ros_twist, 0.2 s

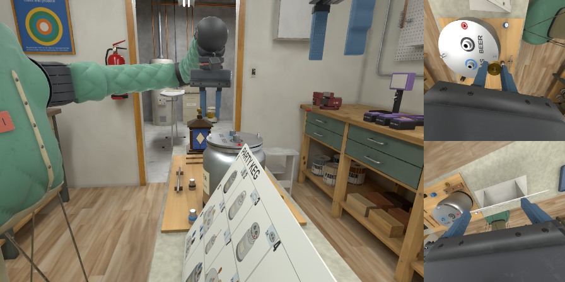R 766 -121 1223, 0 0 -100, 0 -100 0, 110. L 580 189 1078, 0 0 -100, -99 10 0, 28. Base. Camera 598 -499 1189, -2 96 -27, 100 2 1

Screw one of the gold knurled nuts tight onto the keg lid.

right_twist: {linear: {x: 0.000, y: 0.000, z: 0.000}, angular: {x: 0.00, y: 0.00, z: 0.00}}
right_gripper: {position: 0.110}
left_twist: {linear: {x: -0.001, y: -0.004, z: -0.058}, angular: {x: 0.00, y: 0.00, z: 0.00}}
left_gripper: {position: 0.000}
cmd_vel: {linear: {x: 0.000, y: 0.000}, angular: {z: 0.00}}
